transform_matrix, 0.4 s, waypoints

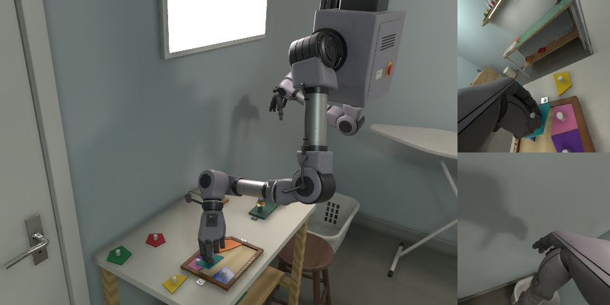R 479 -387 1079, 6 1 -100, 78 -62 4, 96, tips 15 -12 123, 26 105 124, 5 106 125, -16 106 122, -40 102 103. L 187 472 906, -9 -5 -99, 51 -86 0, 5, tips 15 -38 123, 21 -56 125, 5 -59 125, -12 -43 56, -28 -40 51. Base. Camera -421 1202 1671, 55 -73 -41, -80 -61 2
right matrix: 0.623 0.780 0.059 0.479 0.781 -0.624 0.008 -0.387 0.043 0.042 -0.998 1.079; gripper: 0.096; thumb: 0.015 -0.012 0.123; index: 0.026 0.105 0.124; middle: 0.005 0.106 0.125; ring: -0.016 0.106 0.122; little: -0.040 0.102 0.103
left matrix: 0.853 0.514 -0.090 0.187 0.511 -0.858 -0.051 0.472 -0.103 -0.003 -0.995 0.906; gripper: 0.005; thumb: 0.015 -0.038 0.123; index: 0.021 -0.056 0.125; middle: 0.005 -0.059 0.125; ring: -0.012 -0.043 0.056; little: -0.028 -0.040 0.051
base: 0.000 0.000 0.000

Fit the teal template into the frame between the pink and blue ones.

right matrix: 0.623 0.780 0.059 0.480 0.781 -0.624 0.008 -0.387 0.043 0.041 -0.998 1.079
left matrix: 0.812 0.573 -0.110 0.183 0.568 -0.819 -0.078 0.469 -0.135 0.001 -0.991 0.892; gripper: 0.000; thumb: 0.016 -0.044 0.121; index: 0.021 -0.053 0.123; middle: 0.005 -0.056 0.123; ring: -0.012 -0.042 0.056; little: -0.027 -0.040 0.051
